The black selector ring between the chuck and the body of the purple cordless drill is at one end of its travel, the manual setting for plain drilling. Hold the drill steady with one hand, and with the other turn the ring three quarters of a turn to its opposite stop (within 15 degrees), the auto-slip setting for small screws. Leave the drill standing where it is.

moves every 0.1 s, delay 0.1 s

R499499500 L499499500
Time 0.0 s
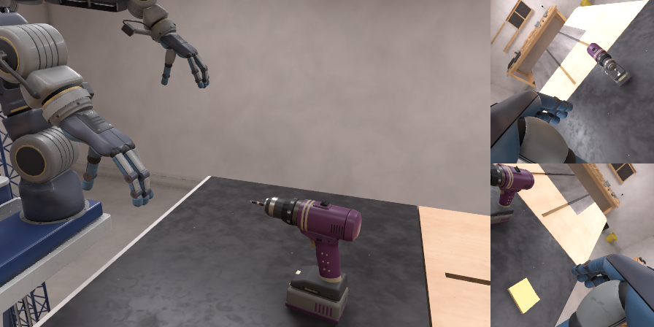C521 R454560387500600500594500467081t513490603i518589604m503590605r489590602e356489421 L463540501500600500406500533080t513510603i518411604m503411605r489410602e361492492

hold
Li501500500r500509501
Lm501500500r500536496
Li502500500m502500500r502554473
Lr502545457
Lr502523461
hold
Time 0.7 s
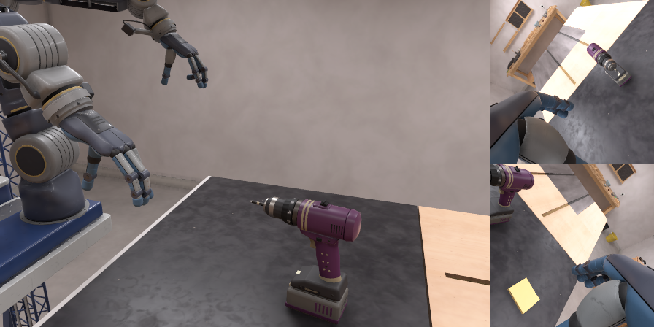C521 R454560387500600500594500467081t513490603i518589604m503590605r489590602e356489421 L463540501500600500406500533080t513510603i519411604m505411605r491463579e361492492

Lr500501493
Rt500501500i500499500m500499500r500499500 Lt500499500i500501500m500501500r500499495
R504503503t500505501i500495501m500495500r500495500 L500505499501498499500t500495501i500506501m500505500
R512509507500500499500t500504501i500494501 L501514498503495497500i500506501
R524518511501500498500t500505501m500495500r500495500 L508523493507491494500t500495501m500505500
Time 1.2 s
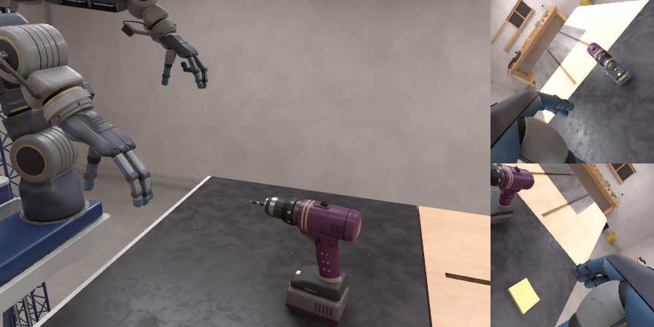C521 R455560387500600500594500467081t513490603i518588605m503589605r489589602e357489421 L463540501500600500405500533080t513510603i520412604m505411605r491467557e361492492

R534525515502499497500t500506501i500497501m500499500 L518530486511489491500t500494501i500503500m500501500
R540529517502499496500t500513502i500494501m500498500 L530533478512491489500t500488502i500505501m500504501r500500498
R541530518501499495500t500504501i500498500 L540531473512495488500t500499500i500499500m500501500r501500500
R536527516502499495500t500497499i500501499 L541526472509500488500i500498500m500501500r500500501
R529523513502499495500 L536521475504504489500t500506499
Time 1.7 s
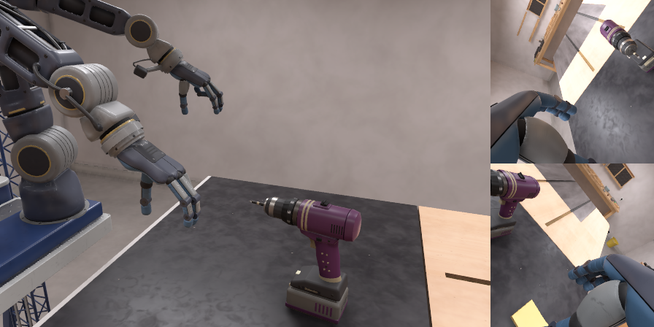C521 R474574395505600502595496468066t513502606i518579606m503583605r490583602e375491416 L476556493515597520402511518067t513498606i520420606m505418606r491466554e367490485

R525519511502500495500 L531517479502506490500
R528520512502499494500i500501500 L533518480500508490500
R534525513504499492500 L538522477496511488500
R538530514506499490500 L540524475493514486500
R540531514508499488500 L535524476489515485500
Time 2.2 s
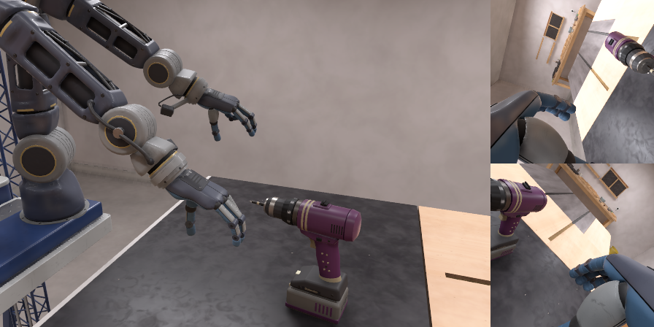C521 R491586402515599508594488469074t512496604i518583605m503583605r490583602e393496415 L497567480536591518409530530074t513504605i520417605m505417605r491466556e388489484

R539530512511498486500 L530523481487515485500
R537528511514498485500 L526523485485516486500
R533524509518498484500 L523522487484517486500e558523524
R527519508520498485500e528535458 L520521490483517485500
R522515505521498487500 L516520492481517485500
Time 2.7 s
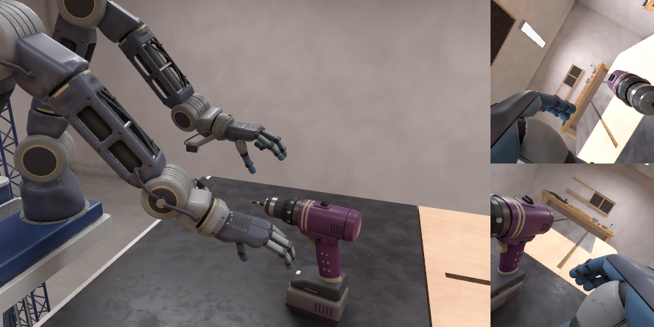C521 R513602409538588529590472467074t513496604i518582605m503583605r490583602e414511401 L514580469559579483432559543074t513504605i520417605m505417605r491466556e417497491

R519513505522498488500 L513519492481518485500
R517512503523498489500 L509517494481519485500
R515511504523498490500 L506516496481519485500
R515511504522497490500 L503515496481519486500
R515513504522496490500 L501514495481520486500
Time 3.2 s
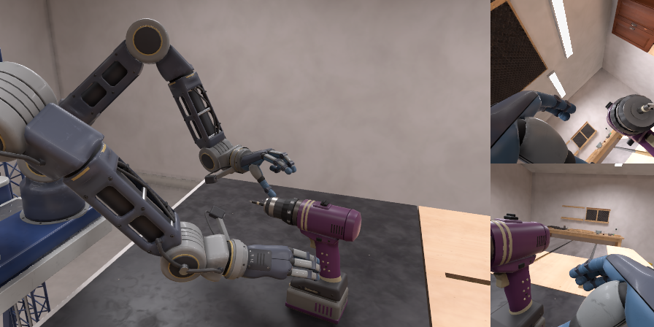C521 R524609413553559561585468457074t513496604i518582605m503583605r490583602e424532379 L521589463563549440465587535074t513504605i520417605m505417605r491466556e444519507

R514513503522496491500 L499512496482519487500
R513512503520497492500 L497510496484517489500
R510511503516497493500 L496507496486514490500
R508510502512497494500 L496505495489511492500e512536509
R506508501509497495500 L496503495492508494500e506529512
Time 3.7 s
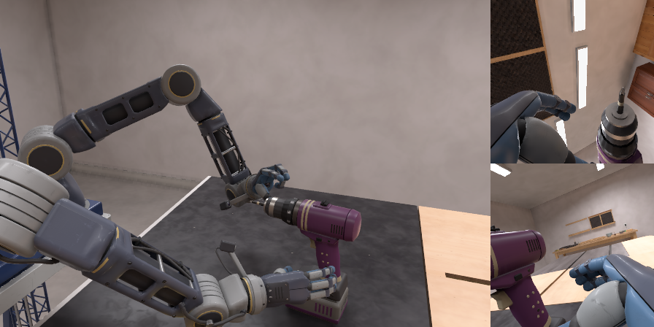C521 R532615415555524580583472452074t513496604i518582605m503583605r490583602e429559367 L520595460545513412494599512074t513504605i520417605m505417605r491466556e459546515

R504506502507498497500 L496501497494506496500e503521510
R502503501504499498500 L497500498496504498500e502513505
hold
hold
L499499499
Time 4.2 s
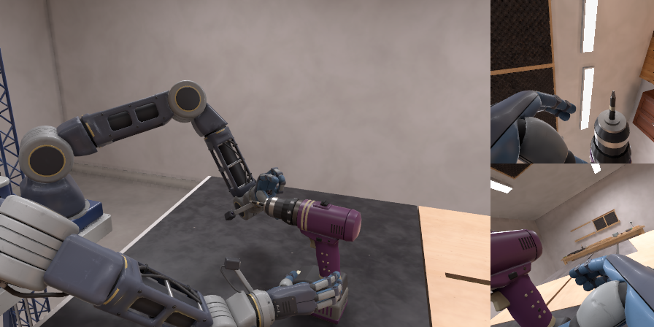C521 R534618416553513584583473452074t513496604i518582605m503583605r490583602e430569366 L519596458537502407501600502074t513504605i520417605m505417605r491466556e461555519

hold
L499499500
hold
R498498501 L498497500
R498497501
hold
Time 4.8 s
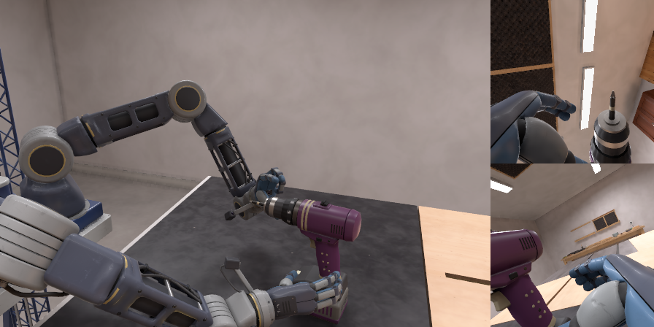C521 R534618416553513584583473452074t513496604i518582605m503583605r490583602e430569367 L519596458537502407501600502074t513504605i520417605m505417605r491466556e461555519

hold
hold
R504501507t500506500i500495500m500495500r500495500 L501500494500500499500t500495500i500504500m500505500
R509502515501500499500 L504500486
R513503521t500506500i500495500m500495500r500495500 L506500480i500504500
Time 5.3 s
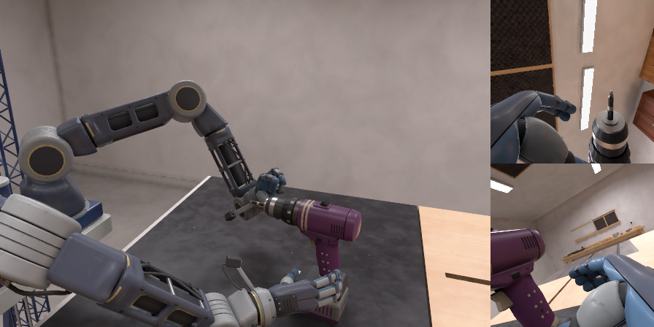C521 R535618418553512584583473452069t513499604i518580605m503581605r490581602e431569367 L519596456537501407502600502070t513502605i520419606m505419605r491466556e461555519

R514503522t500506500i500495500m500495500r500495500 L507500478t500497500i500501500
R513503522t500506500i500495500m500495500r500495500 L507500479t500486500i500507500m500507499r500500498
R511501520t500506500i500495500m500495500r500495500 L506500482t500494500i500502500m500503500r500500499
R508501516t500505500i500495500m500495500r500495500 L505499486t500502500m500499500
R506501511t500505500i500495500m500495500r500495500 L503499490i500497500r500500501
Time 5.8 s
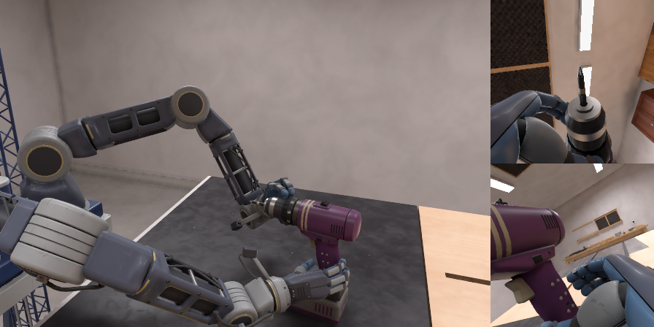C521 R543619429553511584583472451053t513507604i518572605m503573605r490574602e437574376 L524596446537501407502600502053t513492605i520425606m505426605r491466555e464558512

R503500506t500505500i500495500m500495500r500495500 L501499494m500498500
R501499503t500505500i500495500m500495500r500495500 L500499497i500499500
Rt500499500i500499500m500495500r500495500
Ri500501500m500495500r500495500
Rt500501500i500499500m499500500r500495500
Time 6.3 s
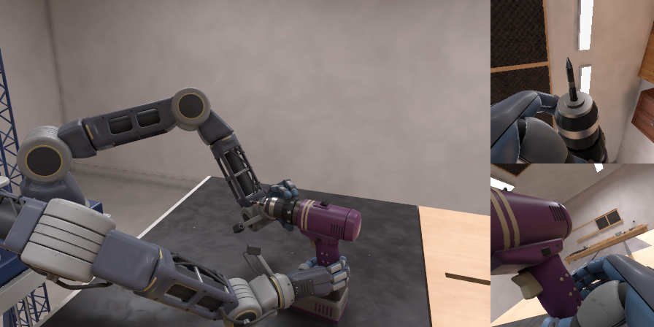C521 R544620432553512584583472451044t513510604i518568605m504566605r490566602e439576379 L524596443537501407502600502063t513498605i520423606m505423605r491466556e465558510

Rt501514498i500492499m500497499
Rt502527495i500485498m500493498 Lt500496500i500505500m500506500
Rt503534490i500481496m501490497r500494499 Lt500490500i500511500m500512500
R499498500 L499499500501500500500t500490500m500512500
Rt502533489i499480495m500488497 Lt500490500i500510500m500507500
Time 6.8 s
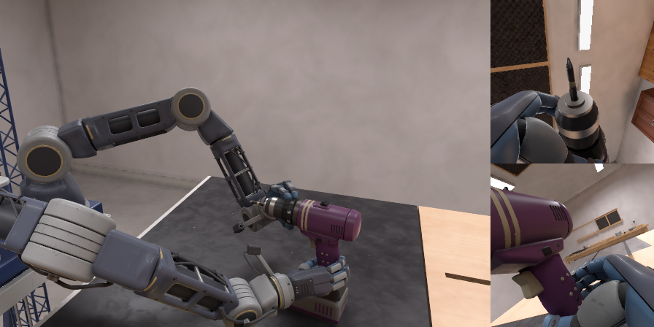C521 R544620432553512584583472451039t513514604i518566605m503565605r489563602e439576379 L524596443537501407502600502050t513493605i520430606m505430605r491466556e465558510

Rt502533490 Lt500497500i500501500m500503500
Ri499480496 L499499500501500499500t501484498i499507499m500509498r500500498
L499499500502500499500t502471494i499514498m500515496
L499499499506500497500t502467492i499517497m499518495r500500497
L499498499511500494500t502466490i499519496m499520494
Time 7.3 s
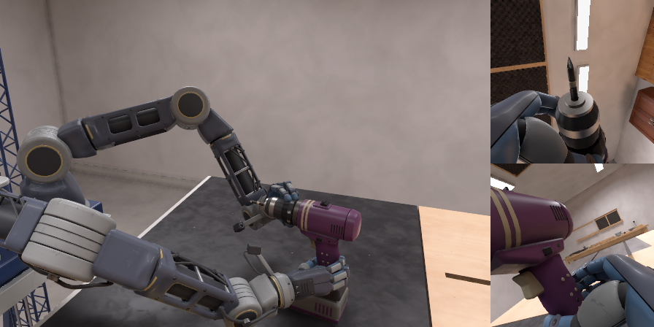C521 R544620432553512584583472451039t513514604i517565605m503565605r489563602e439576379 L525596443537504407503600505046t513490605i520432606m505431605r491466554e465557510

L499497500517500491500r500500498
L499497499522500489500r500500498
L498497499524500487500r500500498
L498497499525500487500
L498497499525500487500r500499498
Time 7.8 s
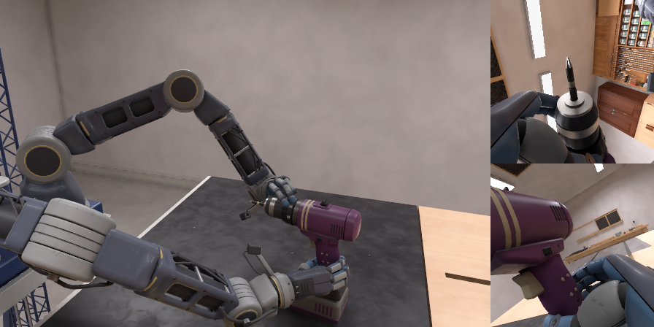C521 R544620432553512584583472451039t513514604i517565605m503564605r489563602e439576379 L524596443540528413522589539045t513490605i521433605m505432605r491466551e462546507

L498497499525500487500t502470492i498516497m500518495r500499498
L498498499524500487500t501476495i498513498m501515496r500499498
L498498499524500487500r500499498
L498498499525500487500t501474495i498514498
L498498498525499487500t502471493i498516497m500517495
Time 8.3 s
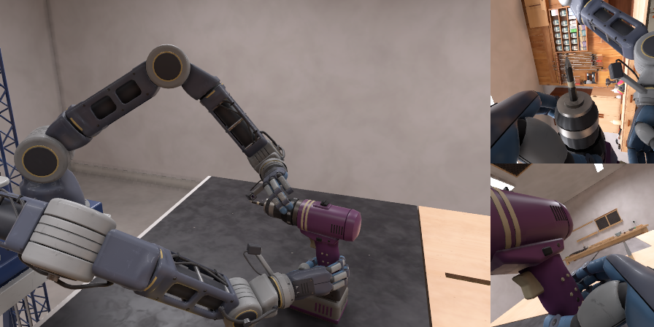C521 R544620432553512584583472451039t513514604i517565605m503564605r489563602e439576379 L524596443550553432540556573045t513490604i520432605m505432605r491465548e455530499

L498498498525499487500t502467492i498518497m499519495r500499499
L498499499524500487500t502466491
L498499498524500487500
L498499498525500488500
L498499498525500487500
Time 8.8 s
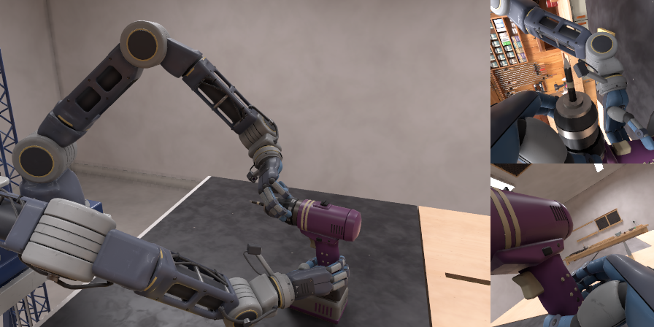C521 R544620432553512584583472451039t513514604i517565605m503564605r489563602e439576379 L524596443564563456548512587045t512490604i519432605m504432605r491464547e445516488

L498499498524499487500
L498500498524499487500
L498500498525500487500
L499500499525500487500
L499500499524499487500
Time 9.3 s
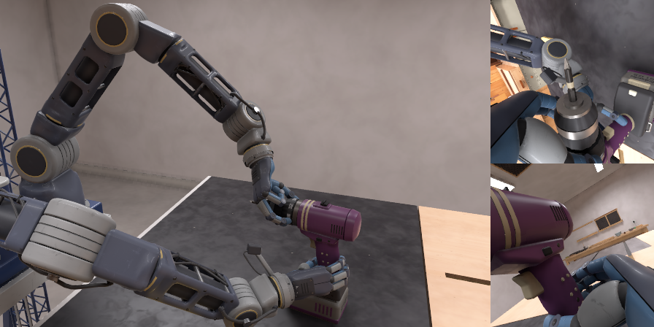C521 R544620432553512584583472451039t513514604i517565605m503564605r489563602e439576379 L524596443579559485544462581045t512490604i519433605m504432605r491464547e435508477

L499500499521499488500
L499500499517500490500
L499500500513500493500
Rt501533489m501490498r501494499 L499499500509499495500
L499499500505499497500
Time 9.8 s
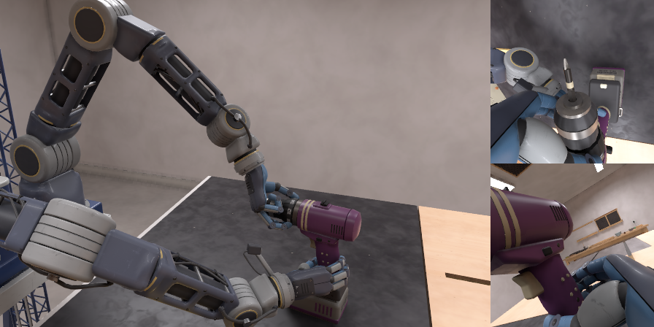C521 R544620432553512584583472451039t513514604i517565605m503564605r489563602e439576379 L524596443590544504533427560045t512490604i520433605m504432605r491464547e429505468

hold
hold
Lt501474495i499514498m501515497
L500499500499499500500t500491499i500505499m500505499
L500499501498499501500t500501500i500499500m500499500
L500498501496500502500t500503500i500497500m499497500
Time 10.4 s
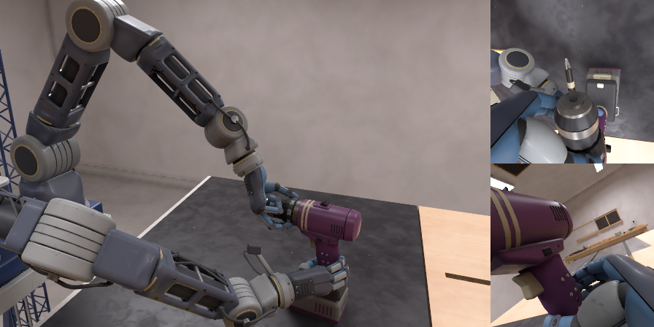C521 R544620432553512584583472451039t512513604i517565605m503565605r490563602e439576379 L524596443590543506532425559046t512491605i520432605m505432605r491464547e428505466

L500498501490500505500t500505500i499495500m500496500e508501516
L500498501483500509500t501511500i500489500m500490500r500501504
L500498502475500513500t500507500i500491500m501489500r500503505
L500498502470500516500t500504500i500496500m501494500r500502505
L501498503467500517500t500499500i500501500m501501500r500501505
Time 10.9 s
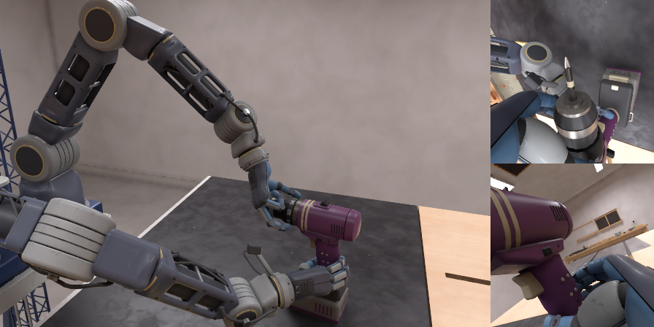C521 R544620432553512584583472451039t512513604i517565605m503564605r490563602e439575379 L524596443584555494540447575065t512500605i520422605m504422606r491465550e432506474

L500498503466501517500
L500498503466501517500r500500503
L501499503467500517500
L501500503467500517500
L500500503467501517500
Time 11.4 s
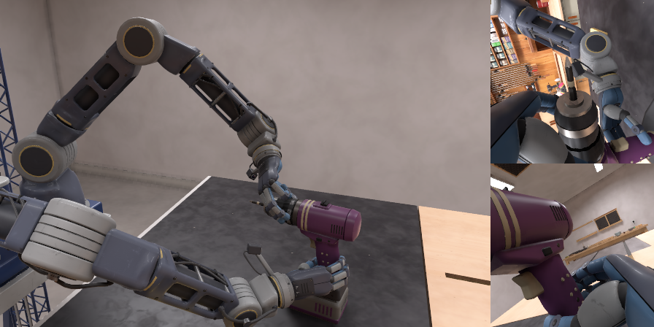C521 R544620432553512584583472451039t512513604i517565605m503564605r490563602e439575379 L525596443564564457547513588064t512499605i520422605m505422606r491466555e445516489

L500500503467501517500
L500501502467500517500
L500502502467500518500
L500502502466500517500
L500502501466500517500
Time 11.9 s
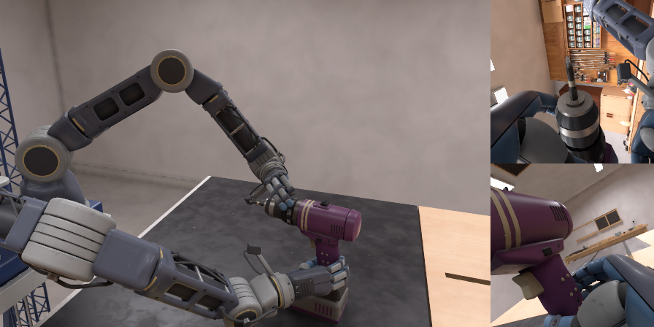C521 R544620432553512584583472451039t512513604i517565605m503564605r490563602e439575379 L525596443547547425534568564064t512499605i520423605m505422606r491466555e458535502

L499502501468500517500
L499501501472500514500
L499501500478500511500
L499501500484500508500
L498500500490500505500
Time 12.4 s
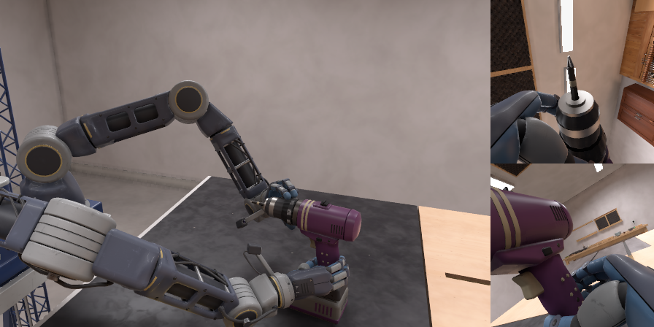C521 R544620432553512584583472451039t512513604i517565605m503564605r490563602e439575379 L525596444538509408507599512064t512499605i520423605m505422606r491466555e464555509

L498500500495500503500
hold
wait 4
L499499499
hold
hold
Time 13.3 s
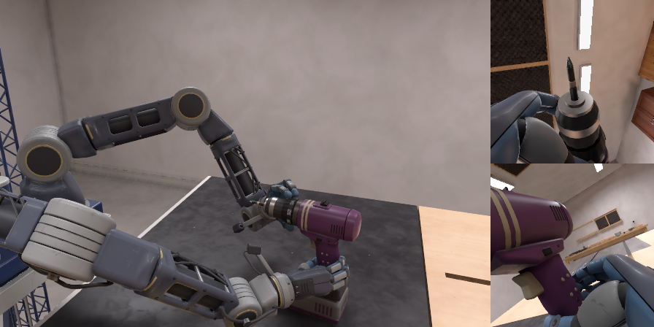C521 R544620432553512584583472451039t512513604i517565605m503564605r490563602e439575379 L525596443537502407501600502064t512499605i520422605m505422606r491466555e465558510

hold
Lt500489500i500511500m500512500
hold
L498498500501501499500t500489500i500511500m500512500
Lt500501500i500499500m500501500
Lt501489499i500504499m500506498r500500499
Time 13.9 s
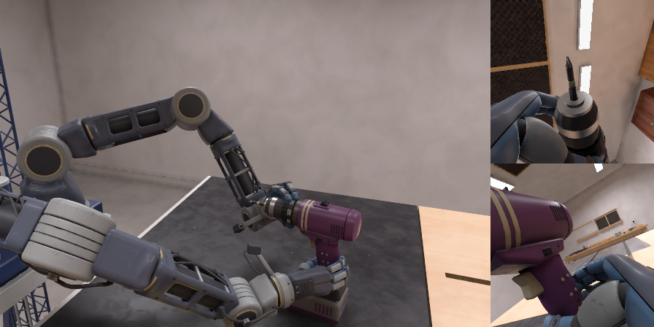C521 R544620432553512584583472451039t512513604i517565605m503564605r490563602e439575379 L525596443537502407502600503048t512492605i520431606m505431606r491466555e465558510

L498499500502500499500t502475496i499511499m500512497r500500497
L498499500506500497500t503465491i499517497m500517495
L498498500511500494500
L498497500517500491500t502465490i498518496m499520494r500500498
L498496500521500488500r500500498
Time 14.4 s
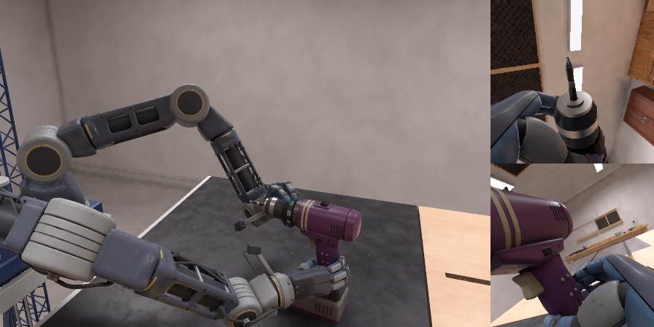C521 R544620432553512584583472451039t512513604i517565605m503564605r490563602e439575379 L524596443537507407505599509045t513490605i520433605m505431605r491466553e464555509

L498496499523500487500r500500498
L498496499524500487500i498517497r500500498
L498496499525500487500
L498497499524499487500m501519495r500499498e487471489
L498497499524499487500
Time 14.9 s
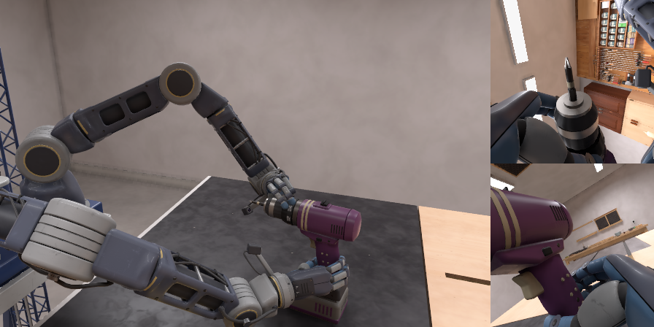C521 R544620432553512584583472451039t512513604i517565605m503564605r490563602e439575379 L524596443542537417528582551045t513490605i520434605m504432605r491466550e460539503

L498497499524500488500
L498497499524500488500r500499498
L498497498524500487500
L498498498524500487500
L497498498524500487500
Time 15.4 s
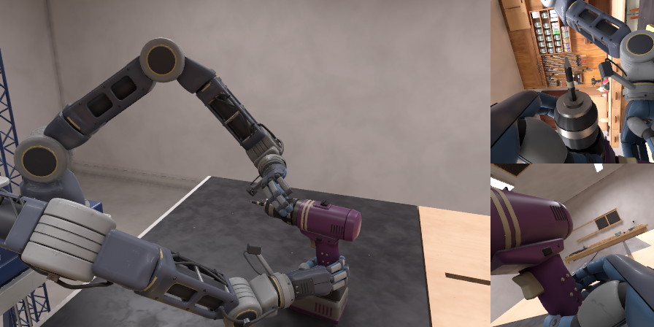C521 R544620432553512584583472451039t512514604i517565605m503564605r490563602e439576379 L524596443554557439543544579045t513490605i520433605m505432605r491464547e452525495

L497498498524500487500
L497498498524500487500
L497499498524499487500
L497499498524499488500
L497499498524500488500
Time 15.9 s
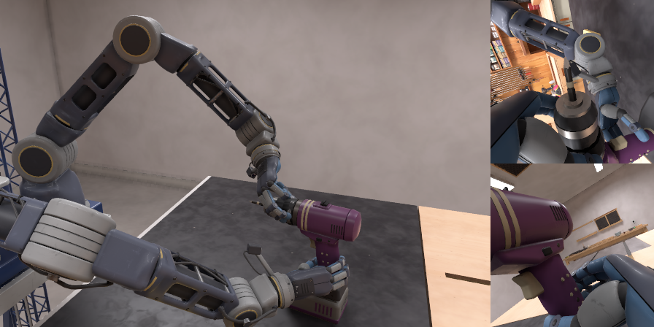C521 R544620432553512584583472451039t512513604i517565605m503564605r490563602e439576379 L524596443570563466548494588045t513490605i520433605m505432605r491464547e442513485

L497499498525500487500
L497500498524500487500
L498500498523500488500
L498500498521499489500
L498500499518499490500
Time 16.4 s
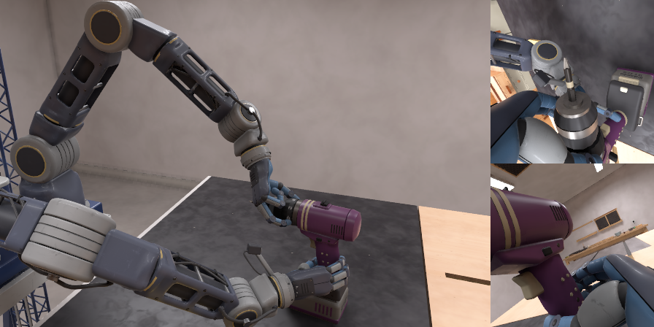C521 R544620432553512584583472451039t512513604i517565605m503564605r490563602e439576379 L524596443582556491542451577045t513490605i520433605m505432605r491464547e432506474

L498499499514500492500
L498499499510500494500
Rt503534489m500490498 L498499499508500496500
L498499500506500497500
Lt500465490
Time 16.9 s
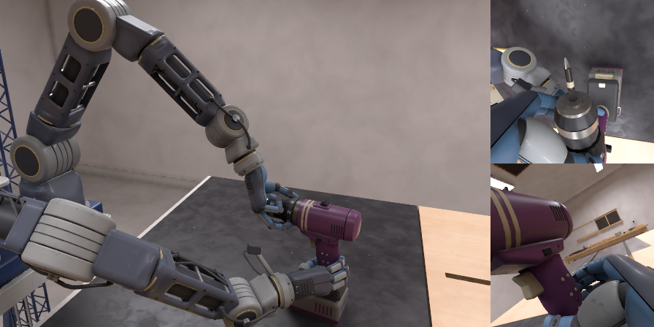C521 R544620432553512584583472451039t513513604i517565605m503564605r490563602e439576379 L524596443590543505532426559045t513490605i520433605m505432605r491464547e428505467

hold
hold
Rt501518497i500490499m500495499r500497499 Lt499482497i499509499m500510498
R498499499t499500500i500499500m500499500r500500501 L497498500t501500500i501500500m500501500
R498499498t500498500i500502500m500502500r500502500 Lt500502500i500498500m500498500
R497499498t500497500i500504500m500504500r500504500 L495497500t500504500i500496500m500496500
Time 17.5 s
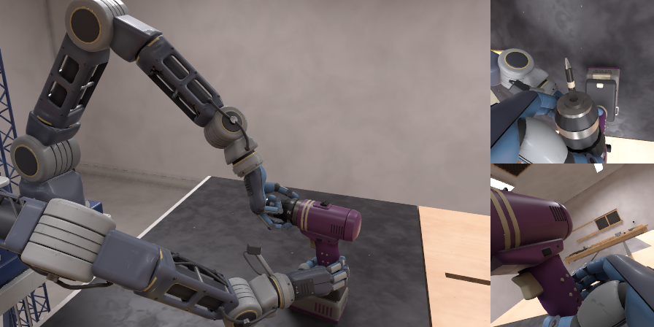C521 R544620432553511584583472451042t512511605i517566606m503565606r489563603e439576379 L524596443591542506531424557047t514492605i520432605m505431606r491464547e428505466

R496498496t500491499i500510499m500510499r500510499 L488494500t499510499i499490500m500490500r500501502
R494498492t500479498i500523498m501523498r500519500 L481491499t499519498i499482499m500480499r500501504
R489497484i500519498m501518499 L471486498t499514499i500489500m501487499r500501504
R483496476t500489500i500509500m500510500r500511500 L463483497t499507500i500493500r500501505
R478494468t500498500m500501500r500506499 L460481497i500498500r500501505
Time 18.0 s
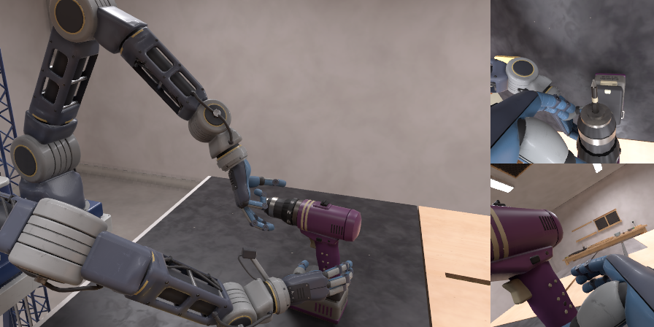C521 R542619427553512584583472451079t512494604i517587605m503585605r489580603e437574375 L516592442591542506531424557080t513508604i520416605m505414605r491465550e421501467

R476494464t500502501i500497501 L462483498m500501500
R477494466r500502500 L469486498
R480495472 L477490499t500499500
R486496479 L486493499
R491497486 L491495500
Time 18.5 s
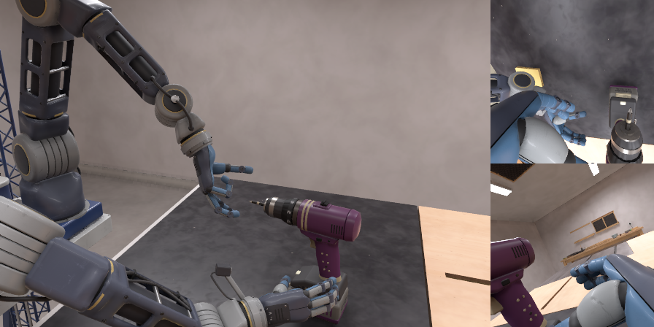C521 R530617409553512584583472451080t512493604i517585605m503586605r489586602e427568363 L498584441591541506531424557080t513507604i520414605m505414605r491466555e404494470

R495498494
R497499498
hold
L499499500
hold
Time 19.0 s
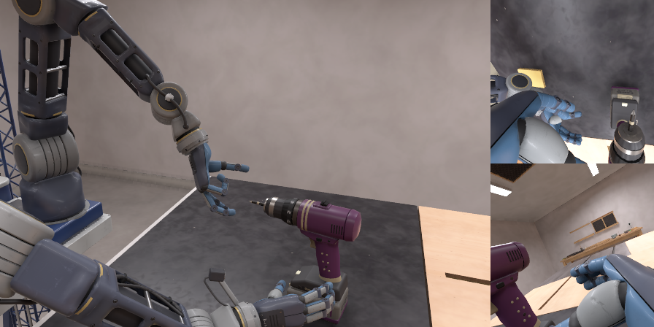C521 R528616406553512584583472451080t512493604i517585605m503586605r489586602e425567361 L497583441591542506531424557080t513507604i520414605m505415605r491466555e402493470

hold
hold
hold
hold
hold
